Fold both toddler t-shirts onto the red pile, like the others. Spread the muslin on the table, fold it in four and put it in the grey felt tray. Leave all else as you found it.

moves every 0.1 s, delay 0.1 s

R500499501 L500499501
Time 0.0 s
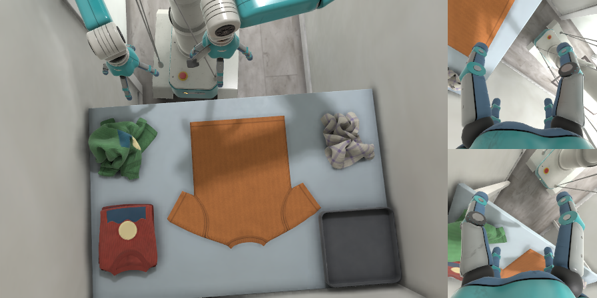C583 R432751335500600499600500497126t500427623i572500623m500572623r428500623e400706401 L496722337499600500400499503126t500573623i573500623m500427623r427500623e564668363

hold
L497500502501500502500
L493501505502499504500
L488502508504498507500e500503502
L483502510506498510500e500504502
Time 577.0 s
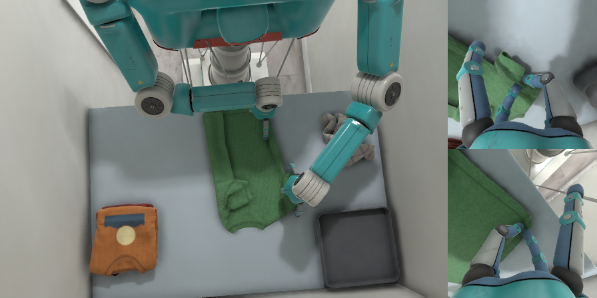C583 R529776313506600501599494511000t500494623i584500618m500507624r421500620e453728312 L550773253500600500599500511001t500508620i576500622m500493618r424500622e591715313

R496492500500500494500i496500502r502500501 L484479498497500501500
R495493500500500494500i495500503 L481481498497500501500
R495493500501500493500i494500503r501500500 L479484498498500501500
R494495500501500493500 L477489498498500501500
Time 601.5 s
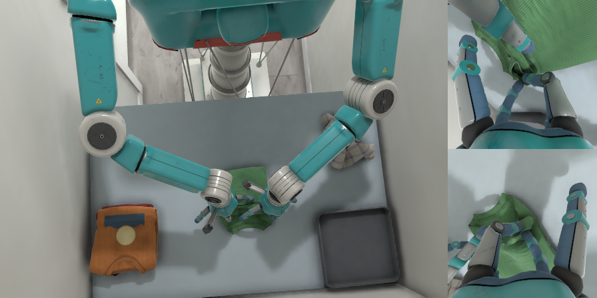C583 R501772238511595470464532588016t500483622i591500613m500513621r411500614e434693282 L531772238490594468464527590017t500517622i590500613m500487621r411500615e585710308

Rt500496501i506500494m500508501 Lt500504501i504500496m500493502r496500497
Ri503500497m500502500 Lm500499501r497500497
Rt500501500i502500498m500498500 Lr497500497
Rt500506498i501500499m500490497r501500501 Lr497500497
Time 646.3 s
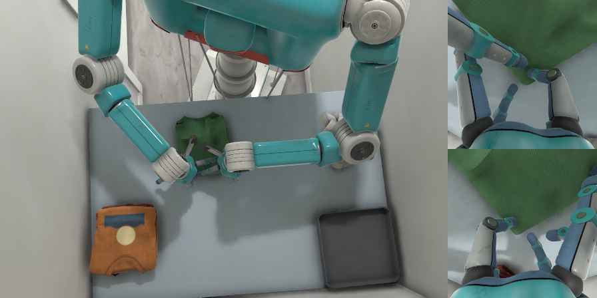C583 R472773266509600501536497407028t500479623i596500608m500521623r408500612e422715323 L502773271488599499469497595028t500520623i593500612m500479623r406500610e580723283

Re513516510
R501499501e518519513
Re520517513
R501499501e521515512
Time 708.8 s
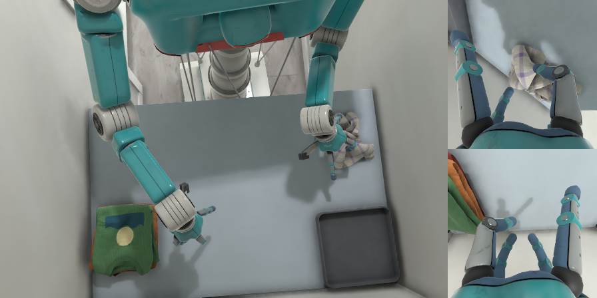C583 R478747224509595469574473439031t500478623i583500619m500523623r477500623e432720295 L584768282548586480414550508050t500532623i592500612m500468623r403500608e572743361

L504512498505499503500
L502507499
L501503500501500501500
hold
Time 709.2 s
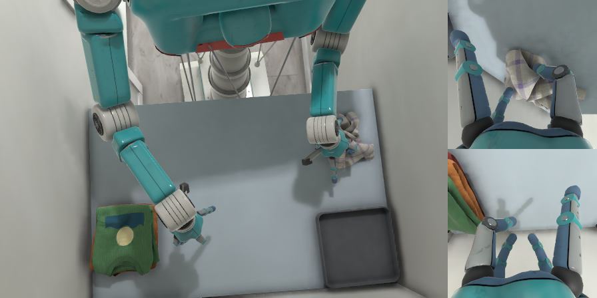C583 R478747224509595469574473439031t500478623i583500619m500523623r477500623e432720295 L585773282545588485412547509050t500532623i592500612m500468623r403500608e572743359

hold
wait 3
L501500501t500495500m500504500
L501501500t500494500m500505500
L501502500t500494500m500505500
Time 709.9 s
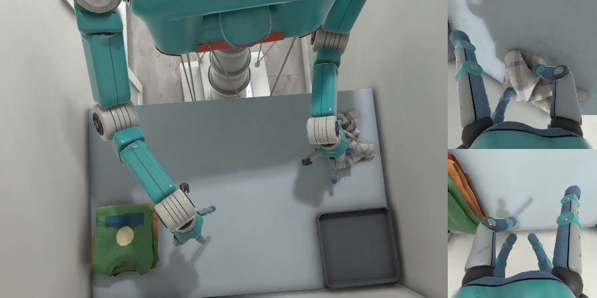C583 R478747224509595469574473439031t500478623i583500619m500523623r477500623e432720295 L585773282545588486412546510047t500530623i592500612m500470623r403500608e572743359

L501502500t500494500m500505500
L502502500t500494500m500505500
L502502500t500494500m500505500
Lt500494500m500505500
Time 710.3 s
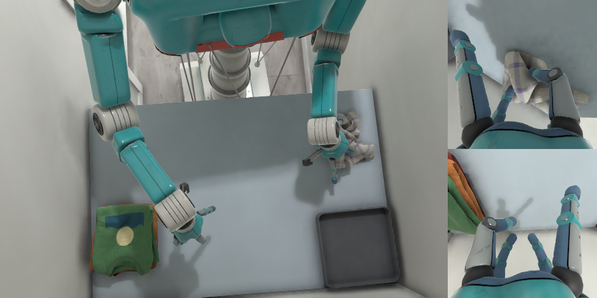C583 R478747224509595469574473439031t500478623i583500619m500523623r477500623e432720295 L586775281545588485412546510032t500521623i592500612m500476623r403500608e573743359

Lt500494500m500505500
Lt500494500m500505500
Lt500494500m500505500
Lt500494500m500505500
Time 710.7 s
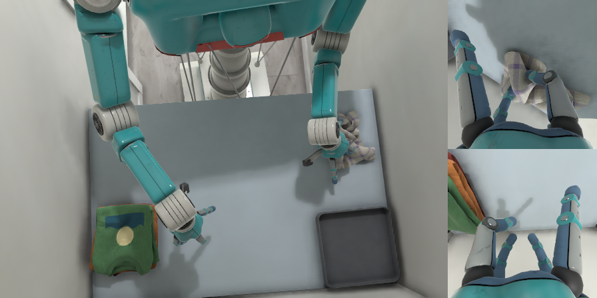C583 R478747224509595469574473439031t500478623i583500619m500523623r477500623e432720295 L586775281545588485412546510020t500514624i592500612m500481623r403500608e573743359

Lt500494500m500505500
Lt500494500m500505500
Lt500494500m500506500
Lt500494500m500506500
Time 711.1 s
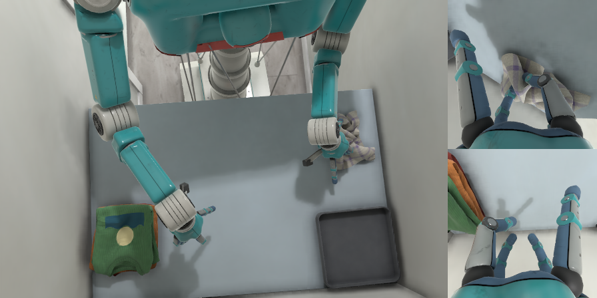C583 R478747224509595469574473439031t500478623i583500619m500523623r477500623e432720295 L586775281545588486412546510007t500507624i592500612m500487624r403500608e573743359

Lt500494499m500506499
Lt500494499m500506499
Lt500495499m500506499
Lm500507499
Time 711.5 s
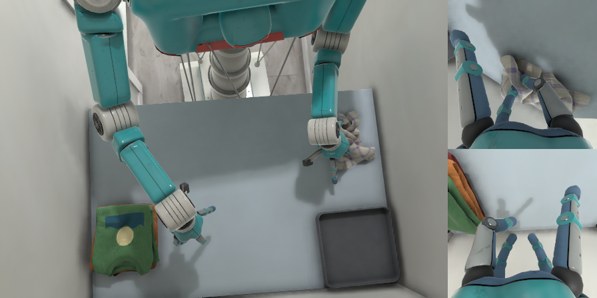C583 R478747224509595469574473439031t500478623i583500619m500523623r477500623e432720295 L586775281545588486412546510000t500503625i592500612m500490625r403500608e573743359

Lt500497498m500507499
Lt500484490i503500498m500521487r502500502
Lt500471478i501500500m500537468r505500504
Lt500462465i497500502m500544448
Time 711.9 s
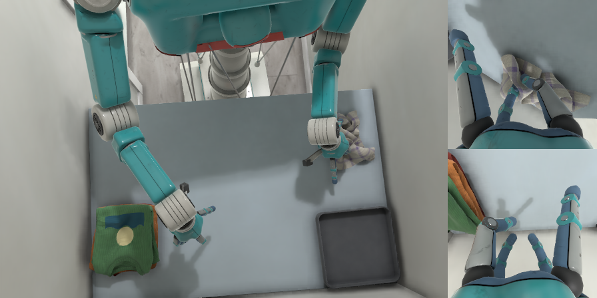C583 R478747224509595469574473439031t500478623i583500619m500523623r477500623e432720295 L586775281545588486412546510000t500504625i594500611m500491625r405500610e573743359

Lt500463465i494500505r505500504
Li494500504r505500504
Li497500502r505500504
Li498500501r506500504
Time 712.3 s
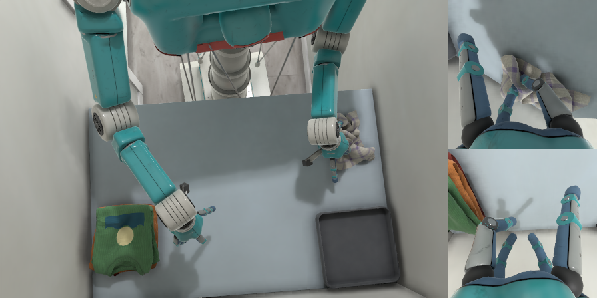C583 R478747224509595469574473439031t500478623i583500619m500523623r477500623e432720295 L586775281545588486412546510000t500503625i587500616m500491625r410500614e573743359

Li495500503r506500504
Lr506500504
Li495500503r506500503
Li496500502r505500503
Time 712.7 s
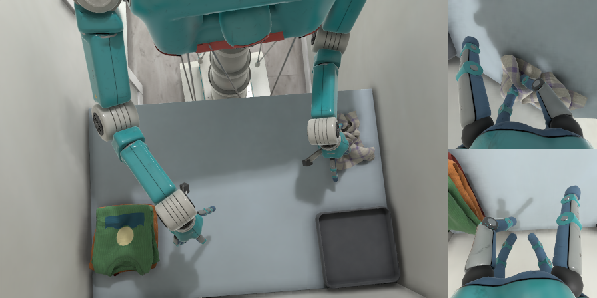C583 R478747224509595469574473439031t500478623i583500619m500523623r477500623e432720295 L586775281545588486412546510000t500503625i583500619m500491625r416500618e573743359

hold
Li497500501r504500502
Li497500501r503500501
R500498501t500495500i511500492m500504500r445500497 L500496501499500500500i497500501
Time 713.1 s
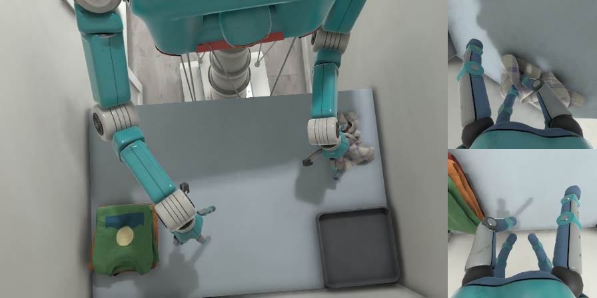C583 R478747224509595469574473439031t500478623i583500619m500523623r477500623e432720295 L586775281545588486412546510000t500503625i578500621m500491625r422500621e573743359

R500498502498500500500r434500490 L499492500498502499500i497500501r502500501
R500497503497501499500r441500488 L498487500495504498500r502500501
R499496504495501499500 L497480499492506498500e507502508
R499495505494502499500i503500497r486500491 L496474497491507498500e508501508
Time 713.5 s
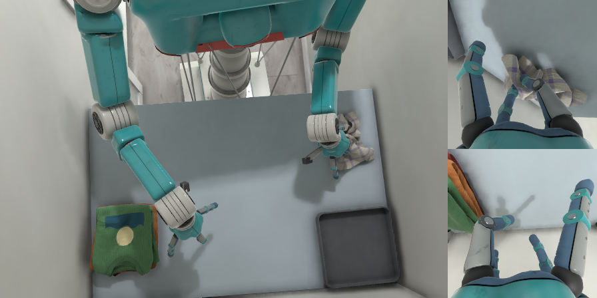C583 R478746225509593465573470439040t500473623i593500612m500527623r414500616e430722297 L585770281546586477413549511000t500503625i575500622m500491625r424500622e574743362

R499496505493502498500i503500497r490500492 L495471496490508497500e507501508
R500495505493502498500i503500497 L494470495488509496500e507501508
R499495506494502498500i502500498 L493471494488509496500e508501507
R500495505494502498500 L493471492488509496500e508500504
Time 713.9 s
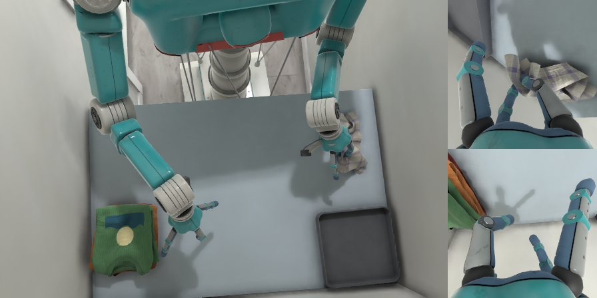C583 R478745226510590457571463440040t500473623i593500612m500527623r405500609e429724300 L583759278546579460417554513000t500503625i575500622m500491625r424500622e576744364

R500495505494502497500 L493472492488508495500e508500503
R500495506495502497500i502500498 L491472491488508495500e508500501
R500495506495502497500i502500498 L491473490488509495500
R501496505495502497500i502500498 L491473489488509496500
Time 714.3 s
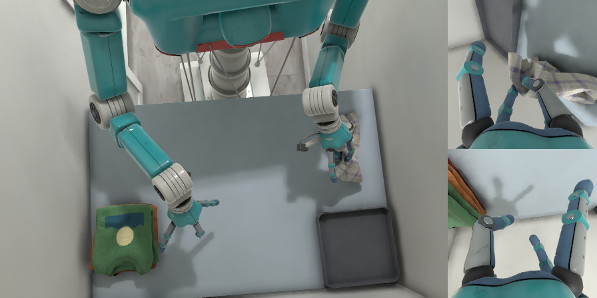C583 R478743229513585448567454441040t500473623i591500613m500527623r404500608e426728305 L579745273544565439424564513000t500503625i575500622m500491625r424500622e581744365

R501495505495502497500 L490473488488508496500
R501495506495503497500 L490472488488508495500
R501495506495503497500i504500497 L489472489488509495500
R501495506495502498500 L488471490489509495500e510497492
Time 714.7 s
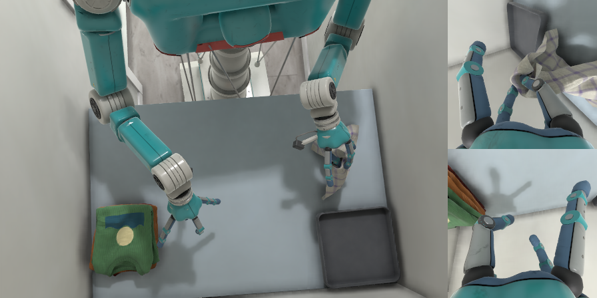C583 R478742230514581443563448442040t500473623i590500614m500527623r404500608e426730308 L576735268540552425429570510000t500503625i575500622m500491625r424500622e583743364

R501495506495501497500 L487470490491508494500e509496487
R501495506495501497500i503500497 L486469489493508493500
R500495506495502497500i503500497 L485469489494508492500
R501494506495502496500i503500497 L484468490494508492500
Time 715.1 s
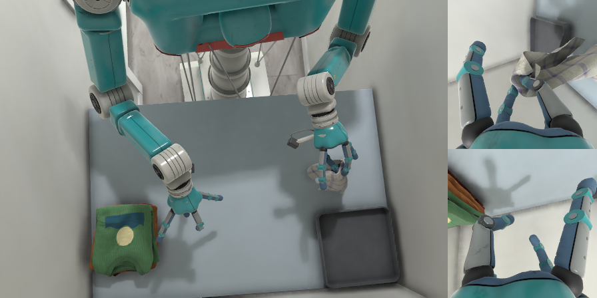C583 R479739233516575436559440445040t500473623i593500612m500527623r404500608e424733313 L569720262534537414439578510000t500503625i575500622m500491625r424500622e586741357

R501494506495501496500i502500498 L482467490494508493500
R501493506494501497500 L480466489494508493500e501492474
R501494506494501497500 L480466489494508492500e501490472
R501494506495501496500i504500496 L480466489495508492500e500490474
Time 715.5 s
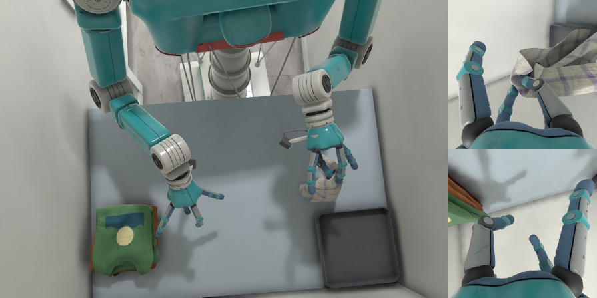C583 R479737235519568429554433450040t500473623i592500612m500527623r404500608e423735318 L560706257527526407449586509000t500503625i575500622m500491625r424500622e586738346

R501494506495502496500 L480466489495508493500e498489474
R501493506495502496500 L480466489494508493500e499487474
R501495506495501497500 L481467489494508492500
R501494506495501497500 L483467489495507491500
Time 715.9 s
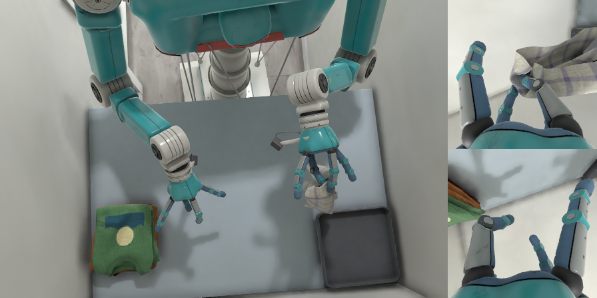C583 R480735237521562424549426454040t500473623i592500612m500527623r404500608e423737322 L552692252518515403460592507000t500503625i575500622m500491625r424500622e586732335

R501495506496501496500 L483467489496507491500
R502494506496500496500 L482467488497507491500
R502495505496500497500 L483467488497506491500e498478471
R501495505496501497500 L483467488497506491500e499476472
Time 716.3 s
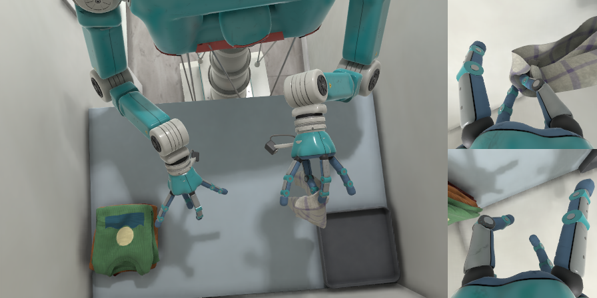C583 R480733239524556420545421458040t500473623i592500612m500527623r404500608e423739326 L544678247510508401474596506000t500503625i575500622m500491625r424500622e584724323

R502495505496501496500 L483466487497506490500
R502495506496500496500 L483466487497507490500
R501495506496500497500 L483467488497507491500
R502495505496501497500 L485468488497506491500
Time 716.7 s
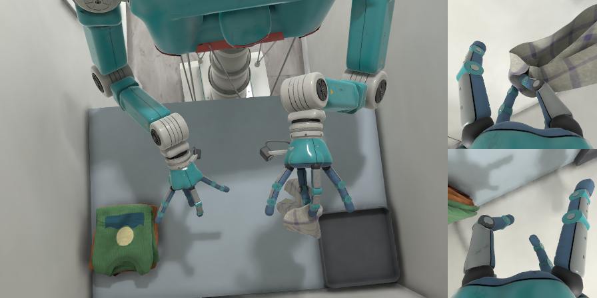C583 R481731241526550417540416462040t500473623i592500612m500527623r404500608e422740330 L536664241501503400488599503000t500503625i575500622m500491625r424500622e583713312

R502495504496501497500 L486470489497505492500
R502495504497500497500 L488475491497505493500
R501497503498500498500 L491482494498504495500e501484490
R501498502498500499500 L495488496499502497500e502488493
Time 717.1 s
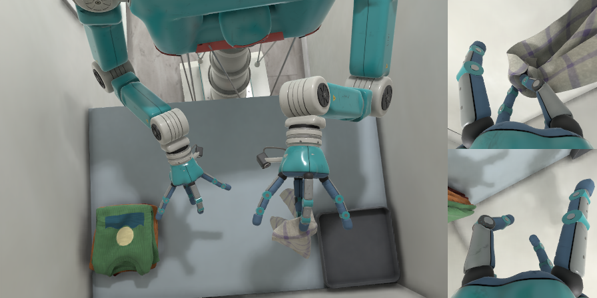C583 R482730243527545415536413466040t500473623i592500612m500527623r404500608e423741333 L531653237494500400499600500000t500503625i575500622m500491625r424500622e582705306

hold
L499498501
hold
hold
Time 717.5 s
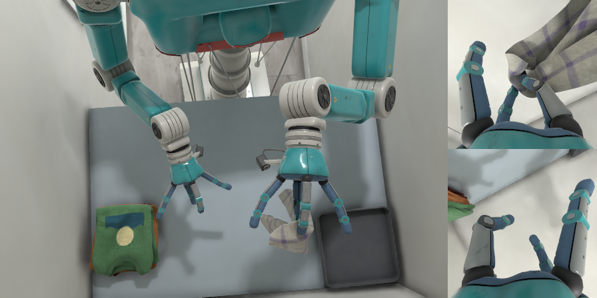C583 R482730243527544414536413467040t500473623i592500612m500527623r404500608e423741334 L530652236494500400500600500000t500503625i575500622m500491625r424500622e582703305

hold
hold
hold
hold
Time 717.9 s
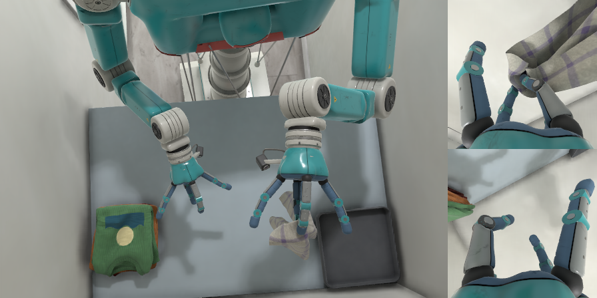C583 R482730243527544414536413467040t500473623i592500612m500527623r404500608e423741334 L530652236494500400500600500000t500503625i575500622m500491625r424500622e582703305

hold
hold
hold
hold
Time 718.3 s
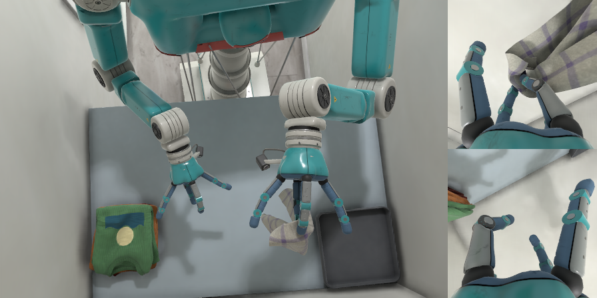C583 R482730243527544414536413467040t500473623i592500612m500527623r404500608e423741334 L530652236494500400500600500000t500503625i575500622m500491625r424500622e582703305

hold
hold
hold
hold
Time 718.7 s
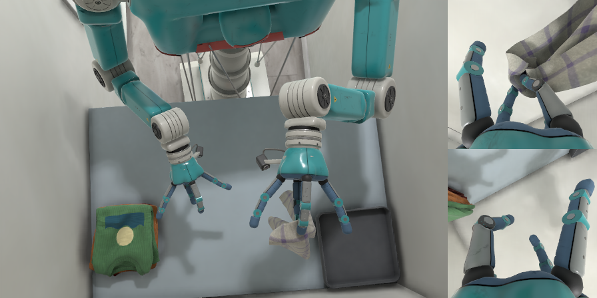C583 R482730243527544414536413467040t500473623i592500612m500527623r404500608e423741334 L530652236494500400500600500000t500503625i575500622m500491625r424500622e582703305

hold
hold
hold
hold
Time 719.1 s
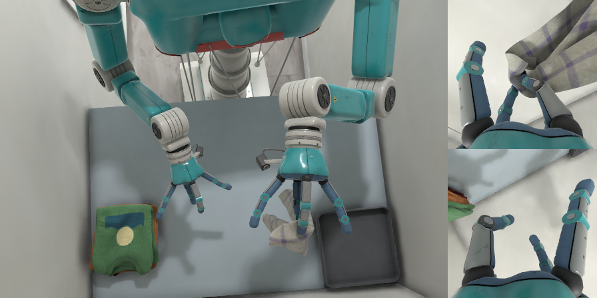C583 R482730243527544414536413467040t500473623i592500612m500527623r404500608e423741334 L530652236494500400500600500000t500503625i575500622m500491625r424500622e582703305

hold
hold
hold
hold
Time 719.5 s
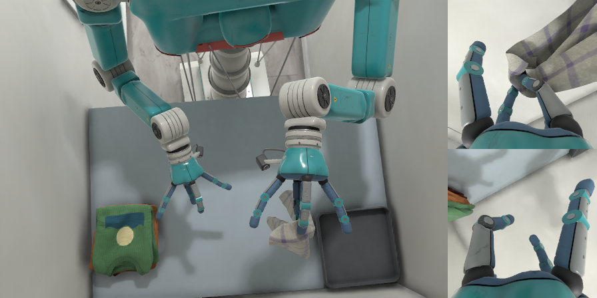C583 R482730243527544414536413467040t500473623i592500612m500527623r404500608e423741334 L530652236494500400500600500000t500503625i575500622m500491625r424500622e582703305

hold
hold
hold
hold
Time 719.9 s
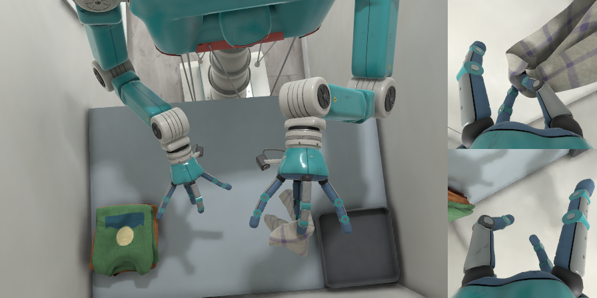C583 R482730243527544414536413467040t500473623i592500612m500527623r404500608e423741334 L530652236494500400500600500000t500503625i575500622m500491625r424500622e582703305

hold
hold
hold
hold
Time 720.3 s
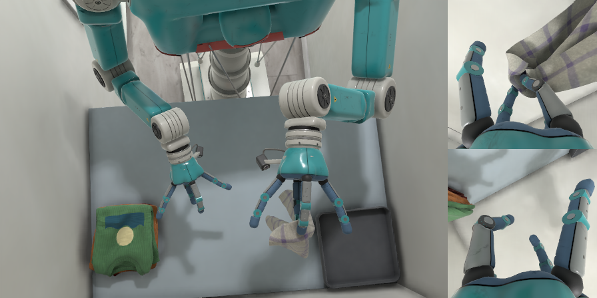C583 R482730243527544414536413467040t500473623i592500612m500527623r404500608e423741334 L530652236494500400500600500000t500503625i575500622m500491625r424500622e582703305

hold
hold
hold
hold
hold
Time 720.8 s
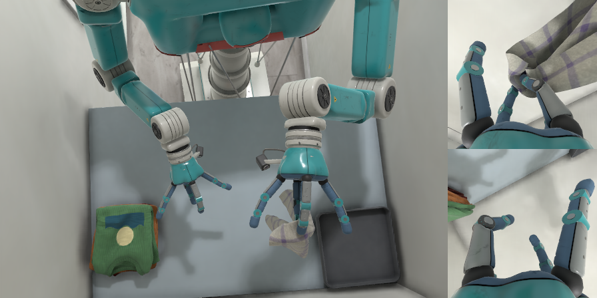C583 R482730243527544414536413467040t500473623i592500612m500527623r404500608e423741334 L530652236494500400500600500000t500503625i575500622m500491625r424500622e582703305

hold
Rt500501500m500499500
R501498501501500498500t500503499m500495498
R502497502502501495500t500510496i502500498m500484494r502500502
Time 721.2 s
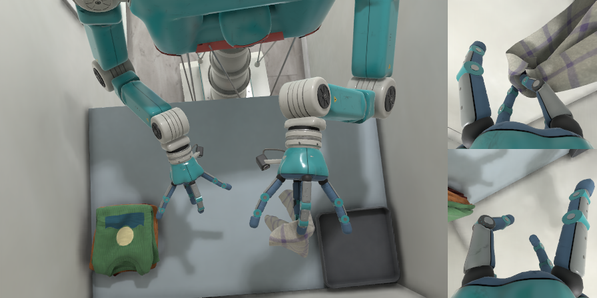C583 R482730243528544415535413466038t500474623i592500612m500526623r404500608e423741334 L530652236494500400500600500000t500503625i575500622m500491625r424500622e582703305

R504496503503501491500t500503499i504500496m500495498r500500501
R506496503503501489500t500509497i502500498m500487495r503500503 L500498501
R507496503504501487500t500498501i504500496m500502501r499500500
R508496504505501485500t500496502i503500497m500507503
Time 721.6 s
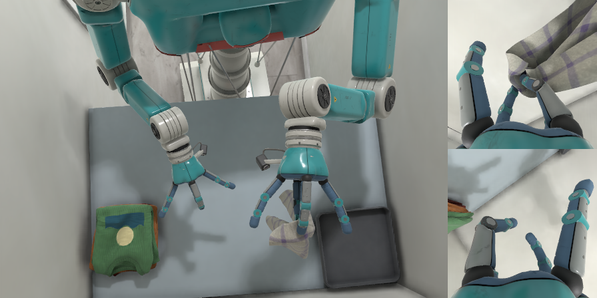C583 R485728244533544417521410461019t500482620i591500613m500514619r406500610e426742336 L530652236494500400500600500000t500503625i575500622m500491625r424500622e582703305

R509495504505501484500
R509495503505501484500t500497502
R509496503505501485500
R509496503504501485500
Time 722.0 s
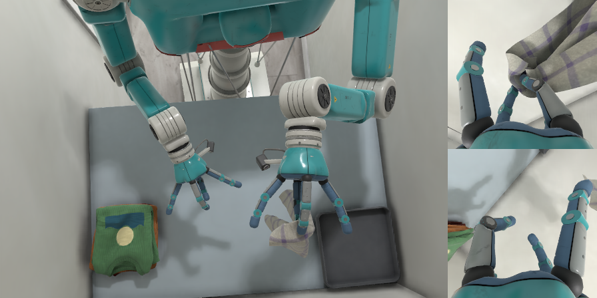C583 R489727245542541419499411454034t500476623i591500613m500523623r404500609e430743338 L530652236494500400500600500000t500503625i575500622m500491625r424500622e582703305

R510496503504501485500
R510496502505502484500
R510496502505502484500
R510496502505501485500
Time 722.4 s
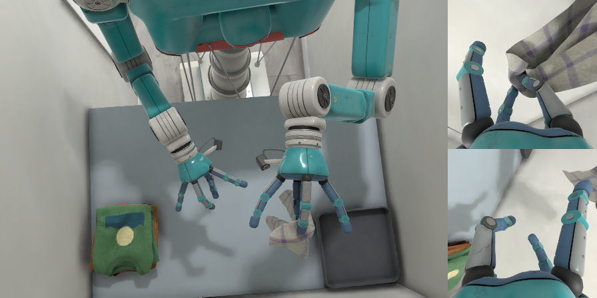C583 R493726246550536421477418448034t500476623i591500613m500524623r404500608e436744342 L530652236494500400500600500000t500503625i575500622m500491625r424500622e582703305

R509496502505501485500
R510496502505501485500
R511497502506500485500
R511497501507499486500
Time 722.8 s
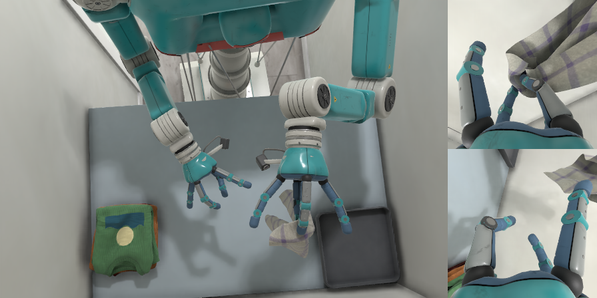C583 R498724246557531424460430442034t500476623i591500613m500524623r404500608e441744344 L530652236494500400500600500000t500503625i575500622m500491625r424500622e582703305

R510496501508499486500
R511496500508499486500
R511496500509498487500
R511496500509498487500
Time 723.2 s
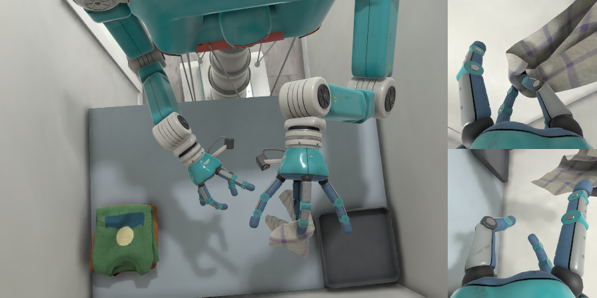C583 R503723246564528429448447433034t500476623i591500613m500524623r404500608e445743344 L530652236494500400500600500000t500503625i575500622m500491625r424500622e582703305

R511497500509498487500
R512497500509499487500
R512497500509499487500
R512497499509498486500
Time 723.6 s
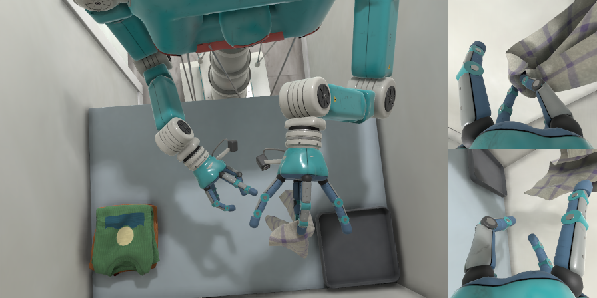C583 R508722246571524434441468426034t500476623i591500613m500524623r404500608e449743343 L530652236494500400500600500000t500503625i575500622m500491625r424500622e582703305

R512497499509498486500
R512497499509498487500e501499495
R511498499508498488500e494500493
R509498499507499489500e497500495
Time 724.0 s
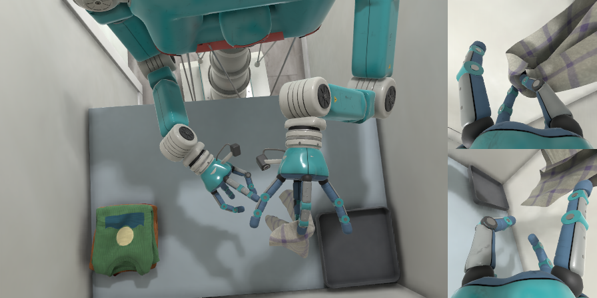C583 R513722246577518438440488421034t500476623i591500613m500524623r404500608e451742342 L530652236494500400500600500000t500503625i575500622m500491625r424500622e582703305

R507498499505499492500
R506498500503499495500
hold
R500499501501500499500
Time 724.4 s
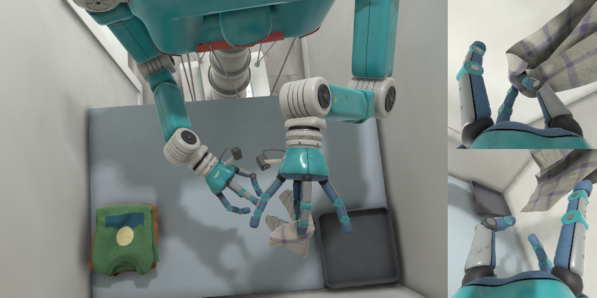C583 R516721245579514441440500420034t500476623i591500613m500524623r404500608e451742340 L530652236494500400500600500000t500503625i575500622m500491625r424500622e582703305

hold
hold
R502498500499500500500
R503498498499499499500
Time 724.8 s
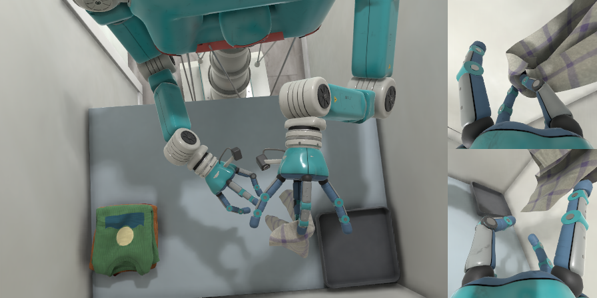C583 R516721245579514441440500420034t500476623i591500613m500524623r404500608e451742340 L530652236494500400500600500000t500503625i575500622m500491625r424500622e582703305

R506497496499498498500
R507498495498498498500
R509497494498497498500
R510498494498497498500
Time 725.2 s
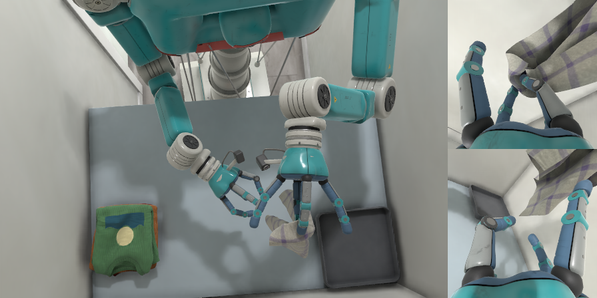C583 R520721243582510443443500418034t500476623i591500613m500524623r404500608e451741336 L530652236494500400500600500000t500503625i575500622m500491625r424500622e582703305

R510498493498497498500
R510498494498497498500
R510497494498498498500
R510498494499498498500
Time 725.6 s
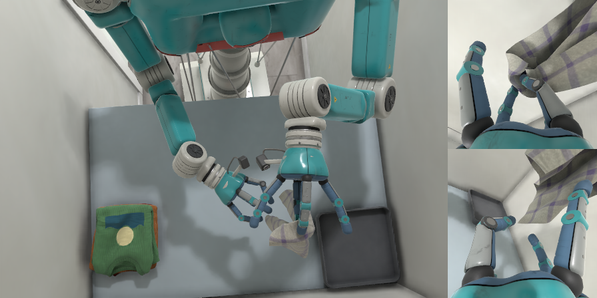C583 R524720240584507446446500416034t500476623i591500613m500524623r404500608e451740332 L530652236494500400500600500000t500503625i575500622m500491625r424500622e582703305

R510498494
R508499495499499499500
R506498497499499499500
R504499498
